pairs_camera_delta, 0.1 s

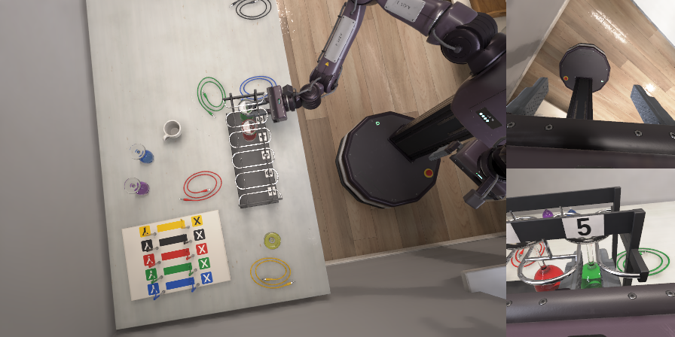R -14 -196 1134, -97 18 18, -16 -98 15, 21. L 453 15 753, 0 15 99, -68 -72 11, 110. Base. Camera 1220, 0 -16 -99

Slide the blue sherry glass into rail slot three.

R: position x=+18 y=-3 z=-1 rotation rx=+0.1 ry=-0.1 rz=+0.0 | L: position x=+0 y=+0 z=+0 | base forward=+0 left=+0 turn_left=+0.0
